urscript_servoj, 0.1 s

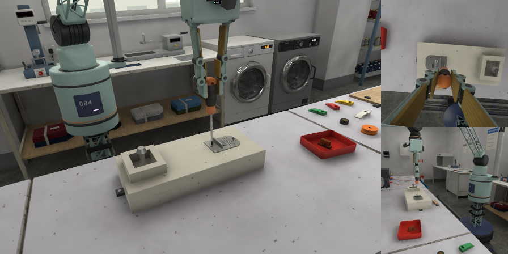R joints -19 43 79 0 58 22, 881 290 250, 0 0 -100, -6 -100 0, 31. Torso joints 146. Camera 1455 -29 461, -82 36 -45, 43 90 -5
servoj([-0.3279, 0.7506, 1.3786, 0.0007, 1.0112, 0.3921])
rq_move(210)
set_torso([0.146])

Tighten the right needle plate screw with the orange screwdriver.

servoj([-0.3277, 0.7505, 1.3786, 0.0011, 1.0115, 0.0427])
rq_move(255)
